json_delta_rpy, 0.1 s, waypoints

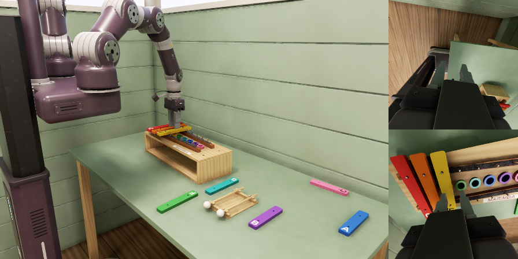R 470 5 923, 0 0 -100, -6 -100 0, 32. L 142 446 1015, 0 0 -100, 100 -6 0, 37. Base. Camera -286 -1030 1298, 62 73 -30, 76 -65 0

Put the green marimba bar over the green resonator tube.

{"right": {"position": {"x": -27.7, "y": -39.4, "z": 4.8}, "rotation": {"roll": 0.1, "pitch": 0.1, "yaw": 0.0}}, "left": {"position": {"x": -0.7, "y": -0.2, "z": 0.2}}, "base": {"forward": -0.5, "left": 0.4, "turn_left": 0.0}}
